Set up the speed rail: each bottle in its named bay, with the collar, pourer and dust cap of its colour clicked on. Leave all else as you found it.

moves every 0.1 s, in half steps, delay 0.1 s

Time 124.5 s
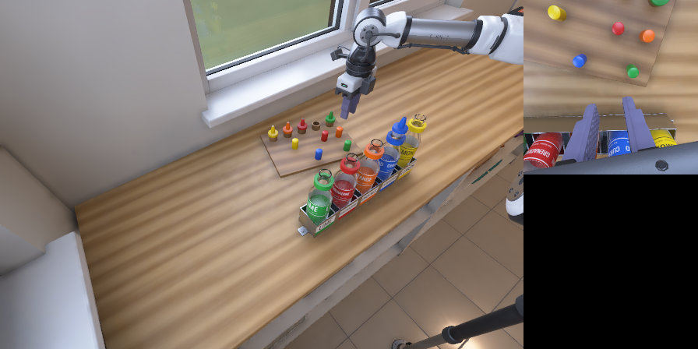C549 R551621410500600499572501569027e631564377

R432560579
R433560577
R436560577
R440554572
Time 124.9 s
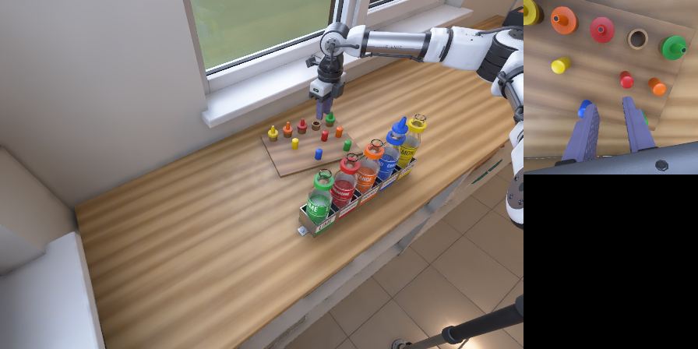C549 R537633426500600500572500569027e613570384

R453542557
R468528538
R486514520
R496506507
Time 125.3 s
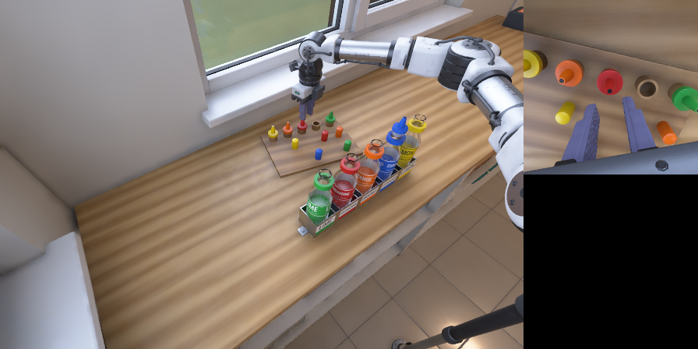C549 R528641437500600500572500569027e602574386

hold
hold
hold
R497508503
R495518506
